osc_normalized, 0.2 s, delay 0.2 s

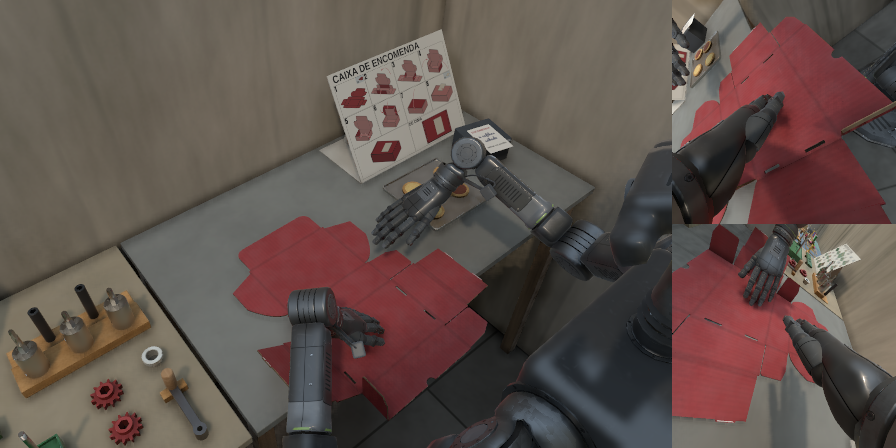R 512 -190 923, 1 6 -100, 20 98 6, 30, tips 56 104 75, 27 144 97, 4 154 102, -17 145 97, -40 123 85. L 410 111 851, 0 20 -98, -8 98 20, 30, tips 56 -104 74, 27 -143 96, 4 -154 101, -18 -145 98, -40 -123 85. Base. Camera -52 499 1838, 55 -44 -71, -62 -78 0

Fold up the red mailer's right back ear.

[0.024, -0.195, -0.103, 0.000, 0.001, 0.034, 0.38, 0.000, 0.000, 0.000, 0.000, 0.000, 0.000, 0.000, 0.000, 0.000, 0.000, 0.000, 0.000, 0.000, 0.000, 0.000, -0.034, -0.024, 0.122, -0.001, -0.001, -0.010, 0.63, 0.000, 0.000, 0.000, 0.000, 0.000, 0.000, 0.003, 0.008, 0.007, 0.000, 0.000, 0.000, 0.000, 0.000, 0.000, 0.000, 0.000, 0.000]
